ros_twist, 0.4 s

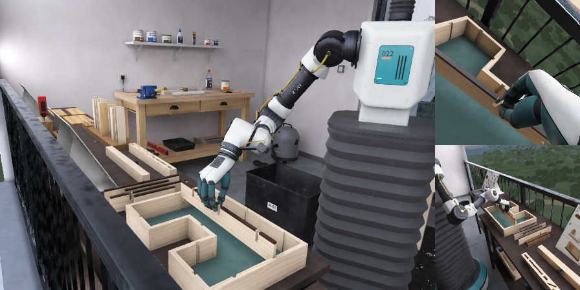R 390 -401 100, 5 4 -100, 93 -37 3, 3, tips 15 38 124, 21 57 126, 4 56 126, -12 54 122, -27 52 109. Base. Camera 1127 -64 509, -87 -40 -28, -43 90 3

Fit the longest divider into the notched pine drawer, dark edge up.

twist: {linear: {x: 0.000, y: 0.001, z: -0.021}, angular: {x: 0.00, y: 0.00, z: 0.00}}
gripper: {position: 0.000}
thumb: {thumb_x: 0.000, thumb_y: 0.000, thumb_z: 0.000}
index: {index_x: 0.000, index_y: 0.000, index_z: 0.000}
middle: {middle_x: 0.000, middle_y: 0.000, middle_z: 0.000}
ring: {ring_x: 0.000, ring_y: 0.000, ring_z: 0.000}
little: {little_x: 0.000, little_y: 0.000, little_z: 0.000}
cmd_vel: {linear: {x: 0.000, y: 0.000}, angular: {z: 0.000}}
